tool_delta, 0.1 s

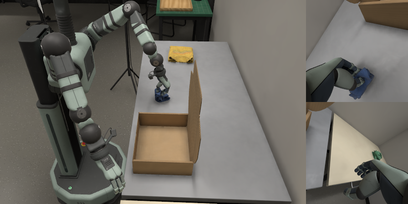R -132 782 531, 0 100 1, 66 0 -75, 50, tips 13 8 104, 17 70 105, 3 71 105, -11 71 102. L 35 865 1156, -39 92 5, -91 -39 14, 5, tips 13 -31 104, 17 -48 105, 3 -49 105, -10 -45 102. Base. Camera 1702, 0 63 78, 100 0 0

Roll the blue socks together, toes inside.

R500500500t500501500i500499500m500499500r500500500 L501500498489500498495t500492497i500506498m500503499r500501500
